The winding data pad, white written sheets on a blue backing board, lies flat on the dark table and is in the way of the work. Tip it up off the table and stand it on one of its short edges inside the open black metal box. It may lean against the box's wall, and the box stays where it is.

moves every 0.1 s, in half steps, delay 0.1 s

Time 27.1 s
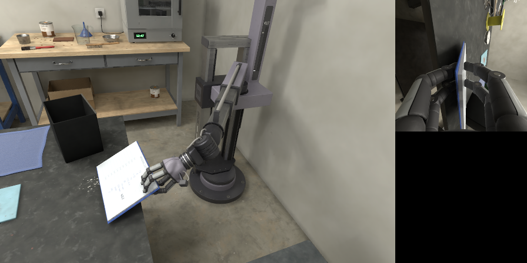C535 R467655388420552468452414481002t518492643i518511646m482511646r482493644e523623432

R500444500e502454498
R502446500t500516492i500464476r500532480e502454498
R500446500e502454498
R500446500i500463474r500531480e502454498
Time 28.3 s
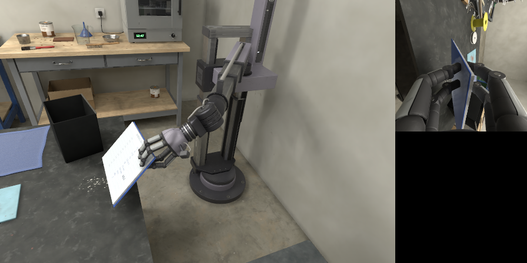C535 R467625388421552468452414481001t519495642i518512647m482510646r482492644e523593432

R500444500e502454498
R500446500t500511495i500462474m500465476r500530482e502454500
R502444500e504454501
R502446500e502454500
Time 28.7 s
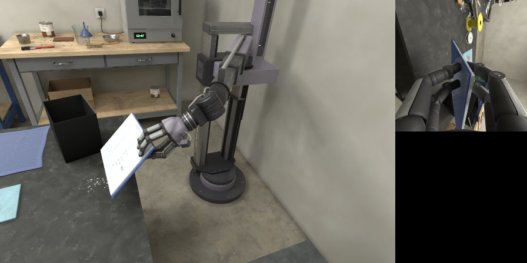C535 R467615388420552468452414481001t519495642i518512647m482510646r482492644e523583432

R500444502e502454500
R500446502t500511496i500462473e502454500
R500444500e502454500
R502444500i500461472m500465475e502454498
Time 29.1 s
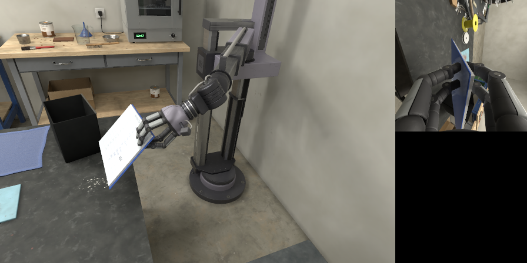C535 R467605388421552468452415481001t519495642i518512647m482510646r482492644e523573432

R502444500e504454501
R500446500e502454500
R500448500e500454498
R500454502e500454498
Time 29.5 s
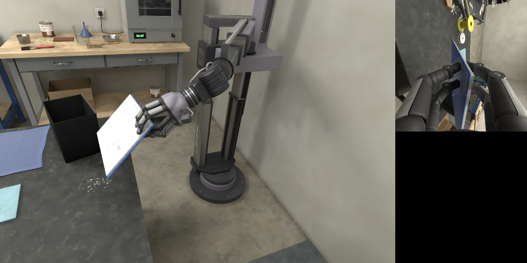C535 R467595388420552468452414481002t519494643i518512647m482510646r482492644e523563432

R502460502e498456498
R500468500i500461470e500468498
R500478500e500480498
R500486500e500490498
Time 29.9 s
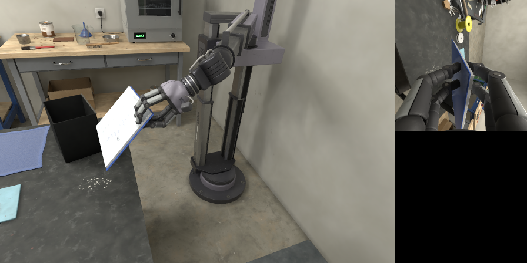C535 R467587388421553469450415481002t519494643i518512647m482510646r482492644e523554432

Rt500511496i500462472r500530483
hold
Ri500461471
hold
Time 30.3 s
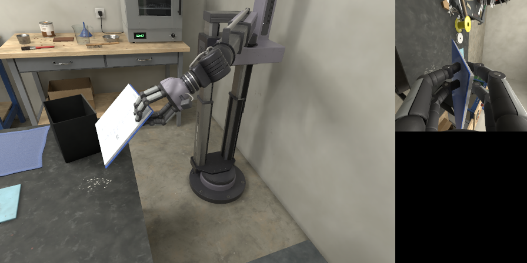C535 R467586388421553469450415481002t519494643i518512647m482510646r482492645e523553432

hold
R485488520495498505500
R465478541485494508500i500461470
R445468564474490508500
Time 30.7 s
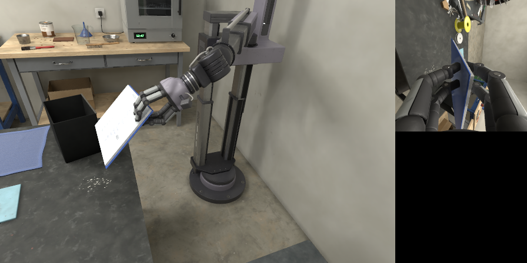C535 R466585389421552468451415482002t519494643i518511646m482510646r482491645e522553433

R432462578468486507500
R425460585465484504500
R425458585463482502500
R423460583462480498500
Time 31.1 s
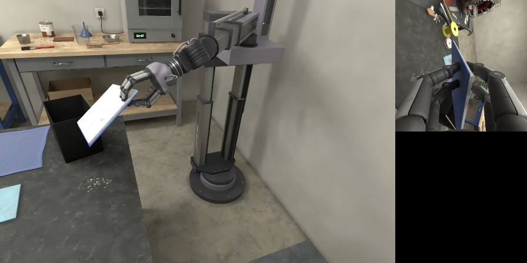C535 R453578403424541450454411497002t519494643i518511646m482509646r482491645e510553457

R426462581464480494500
R439470565472484495500t499511495i500460469
R454476547480488497500
R464480537485490495500
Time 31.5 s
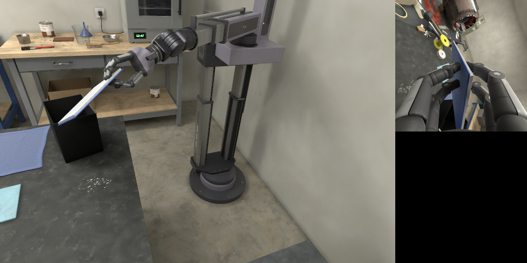C535 R438571419433530432449415513002t519493644i518511646m482509646r482491645e494553482

R466482535485490495500
R465482537485490495500
R468486535487490496500
R468486533487490496500
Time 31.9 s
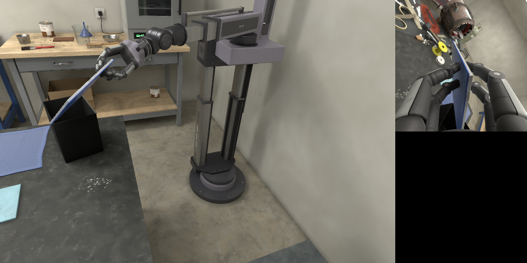C535 R431568426440525424444419518002t518493644i518511646m482509646r482491645e484553492

R468486531487490496500i500460468m500465474r500529483
R468486531485490495500
R465486537483488493500
R451482551480484487500
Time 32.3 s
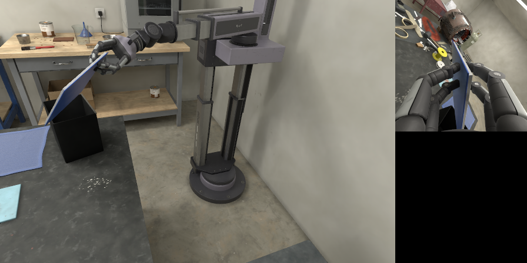C535 R424565433447520418438424522002t518493644i518511646m482509645r482491644e475553501

R434474566477478480500
R423472574476472476500
R416472579474470471500m500466475r500529485
R414474581477468466500
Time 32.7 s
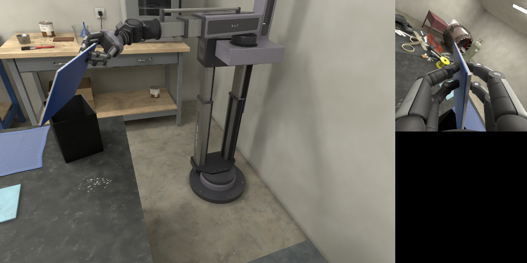C535 R412562445462514409425438522002t518493644i518510646m482509645r482491644e457553516

R416478581480468464500
R416480579484466463500
R416482577488466464500t500515493i500463470m500468477
R414486579492466462500i500465472m500469478r500531483
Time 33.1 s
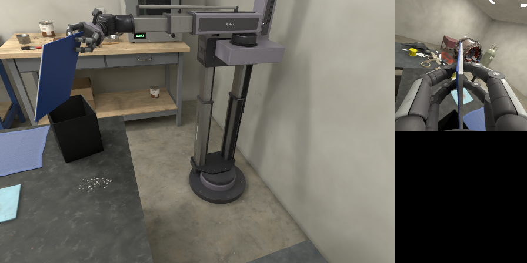C535 R397558459483507402410459512002t518490645i518508645m482508644r482490645e427553532

R418490576496466461500t501518491i500466473m500470479r500533481
R431492563500470465500
R445492550500476474500
R460494536501482482500i500467475m500471481
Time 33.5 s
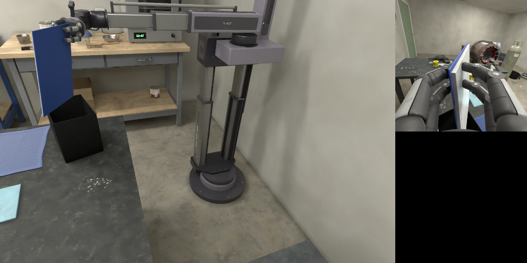C535 R379556477511504401401488488002t518489646i518507644m482507643r482489646e397553545

R469496525502488486500
R486496514501492492500
hold
R500494500498500500500t500519490r500534480
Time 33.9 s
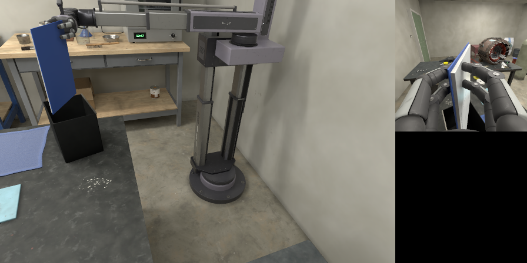C535 R373555483522504402402499478002t518489646i518507643m482507643r482489646e384553549

hold
hold
R500500500500498498500
R498502500500496498500
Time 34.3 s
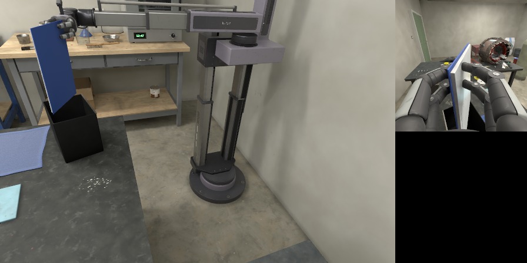C535 R373555483522503402402500478002t518489646i518507643m482507643r482490646e384553549

R496504501502494500500t500520489i500468476
R496506501502494500500
R498506502502496500500
Rm500472482
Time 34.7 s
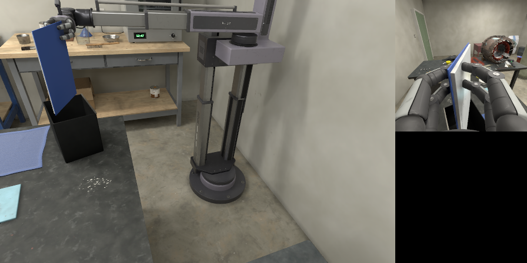C535 R372556483525505403403501475002t518489646i518507643m482507643r482490646e381553548

R500500500500498500500
hold
hold
Ri500468477r500534479
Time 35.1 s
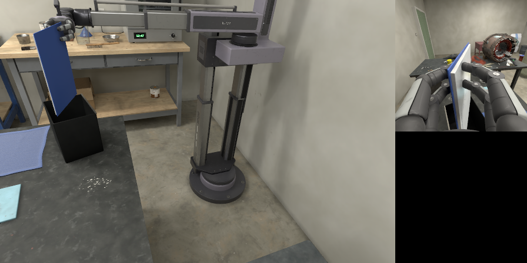C535 R372557483527507404404501473002t518489646i518507643m482507643r482490646e380553548

hold
hold
R500498500
R502506500e500510500
R502516500t500521489i500469478m500472483r500535479e500520500
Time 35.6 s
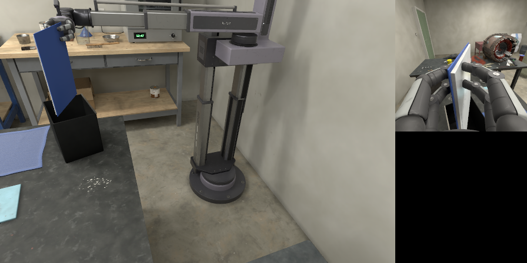C535 R372557483527507404404501473002t518489646i518507643m482507643r482490646e380553548

R500528500e500532500
R500538500e500540500
R500548500e500546500
R500556502e500548500
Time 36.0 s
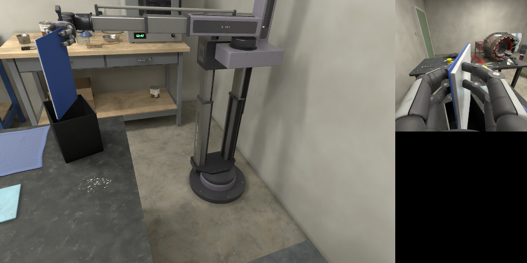C535 R372562483527507404404501473002t518489646i518507644m482508644r482490646e380559548

R500556502e500548500
R500552500t501522488i500469479e500546500
R502548500e500546500
R502548500e500546500
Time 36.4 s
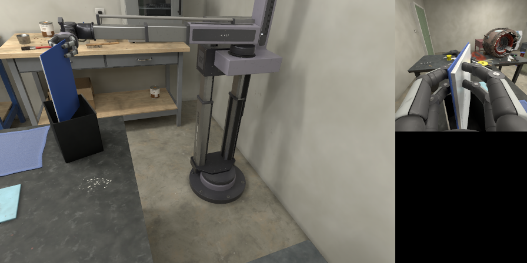C535 R372575483527509404404501473002t518489646i518507644m482508644r482490646e380569548

R500548500m500473484r500535478e500546500
R500548500e500546500
R500548500e500546500
R500548502e500546500
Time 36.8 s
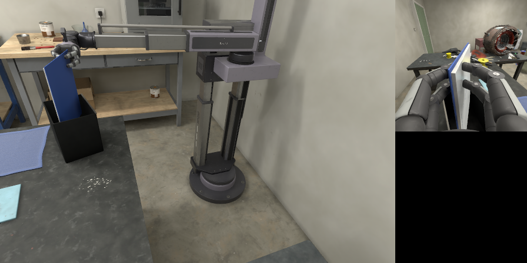C535 R372584483527509404404501473002t519489646i518507644m482508644r482490646e380579548

R500548502e500546500
R500548500e500546500
R502550500e502546500
R502548500e502546500
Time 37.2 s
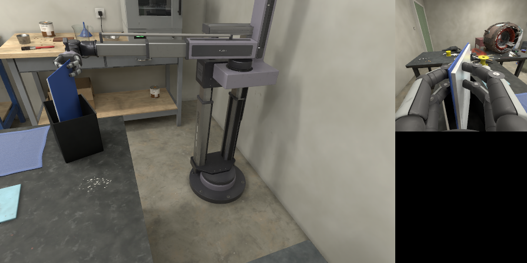C535 R372594483527508404404501473002t519489646i518507644m482508644r482490646e380589548

R500548500t500522487i500470480e500546500
R500546500e500546500
R500542500e500546500
R500532500e500542500
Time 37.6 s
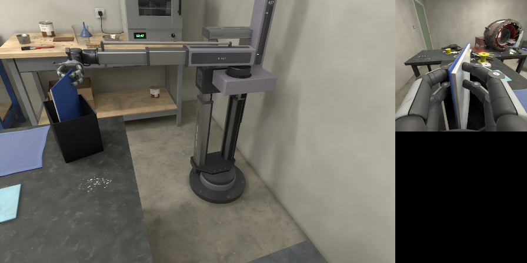C535 R372604483527508404404501473002t518489646i518507644m482508644r482490646e380599548

R500520500e500528500
R500506500
R502498500498500500500t500522487m500474485r500535477
hold
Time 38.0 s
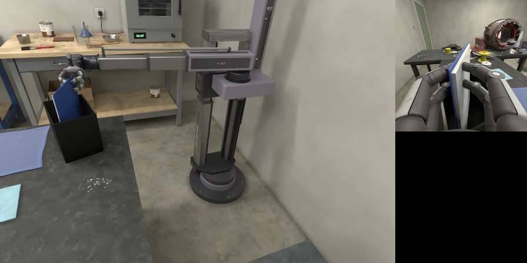C535 R372610483527507404404501473002t518489645i518507644m482508644r482490646e380605548

hold
hold
R498496502500500500500t500513494i500482491m500484493r500521490
R496496501t500501500i500498500m500498500r500502500
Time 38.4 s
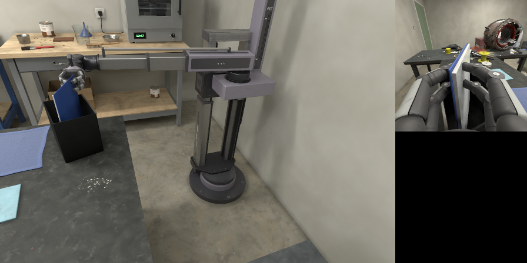C535 R372610483527507404404501473002t518489645i518508644m482508644r482490645e380605548

R494496501t500499500i500501500m500501500r500499500
R494496499t500499499
R492498501t500499499i500501499m500501499r500499499
R488500500t500498499i500502499m500502499r500498499
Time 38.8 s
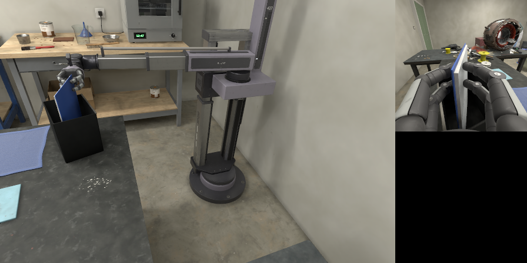C535 R371609483527507404404501473007t518487646i518510645m482510645r482488646e379605548

R486500500t500491501i500510501m500510501r500490500
R484500499t500486501i500517502m500516502r500484501
R484500499t500482501i500520502m500520502r500482501
R484500499t500482500i500520501m500520501r500482500
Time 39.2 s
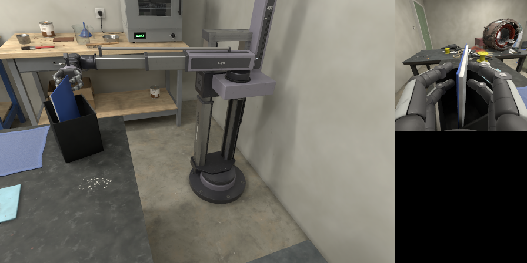C535 R368609483527507404404501473031t518475646i518522646m482522646r482476646e377605548

R486500500t500487500i500516500m500516501r500486500
R488500498
R490500498i500504500
R492500501
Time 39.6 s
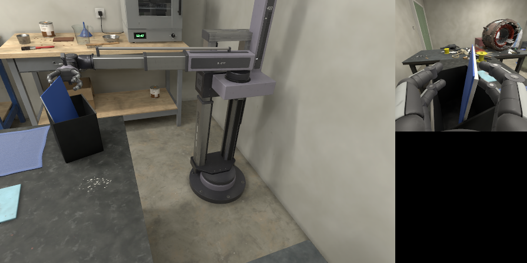C535 R365609482527507404404501473064t518460646i518540646m482540647r482460647e374605548

R496500510r500499500
R499500520
R498500534
R496500548
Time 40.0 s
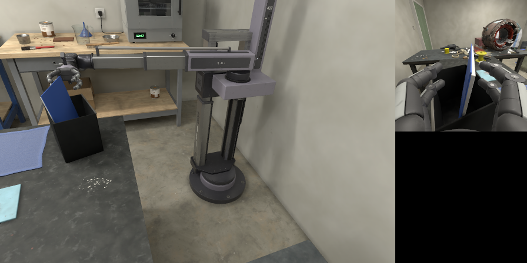C535 R364609485527507404404501474065t518460646i518541646m482541647r482460646e373605549

R495500564
R495500580
R493500588
R494500586
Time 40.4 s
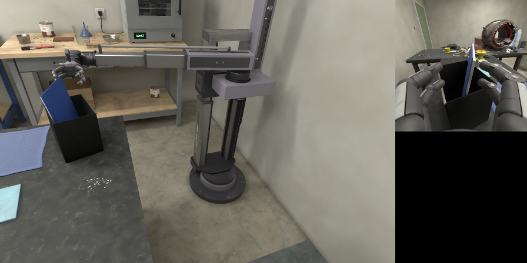C535 R363609499526507404404501474065t518460646i518541646m482541647r482459646e372605561

R496500572
R496500560
R499502542
R499502530
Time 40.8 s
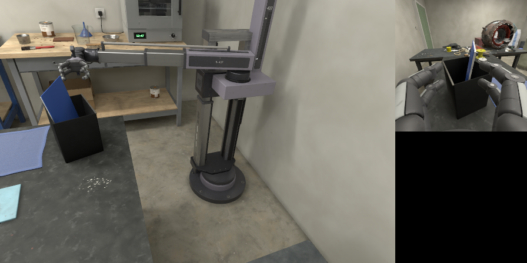C535 R362609514526507404404501474065t518460646i518541646m482541647r482459646e371605574

R499500516
R499500506
hold
hold
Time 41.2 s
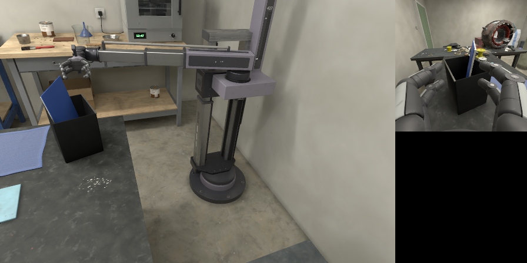C535 R362609517527507404404501474065t518460646i518541646m482541647r482459646e371605578

hold
hold
hold
hold
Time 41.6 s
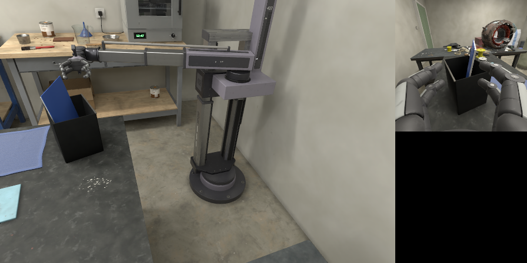C535 R362609517527507404404501473065t518460646i518541646m482541647r482459646e371605578

hold
hold
hold
hold
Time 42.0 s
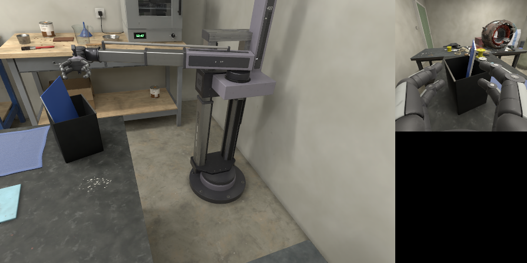C535 R362609517527507404404501473065t518460646i518541646m482541647r482459646e371605578

done
